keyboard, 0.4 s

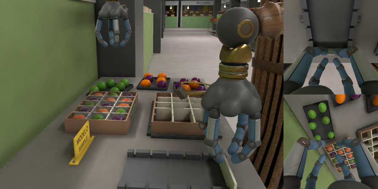R -128 116 1226, 0 100 0, 28 0 -96, 56, tips 0 -38 179, 38 0 179, 0 38 179, -38 0 179. L 197 305 557, 1 100 0, -64 0 77, 29, tips 0 24 179, 25 0 179, 0 -24 179, -24 0 178. Camera 1195, 0 28 96, 100 0 0

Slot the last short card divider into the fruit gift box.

R> d1 L> f14 x14 thumb 0 -8 0 index -8 0 -1 middle 0 6 0 ring 5 0 0
